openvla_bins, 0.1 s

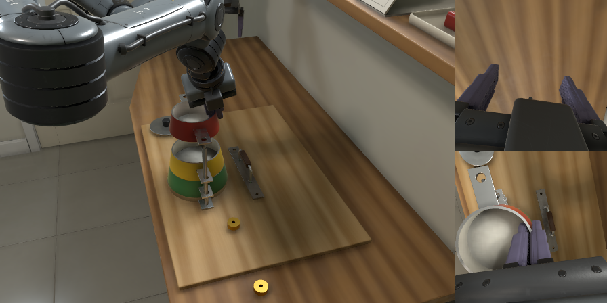R -28 -84 893, 8 44 89, 96 -28 5, 7. L -9 -411 1443, 0 79 61, 99 7 -8, 94. Base. Camera 673, 0 -79 -61

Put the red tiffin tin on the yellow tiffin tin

128 130 130 128 128 128 1 128 128 128 128 128 128 255 128 128 128
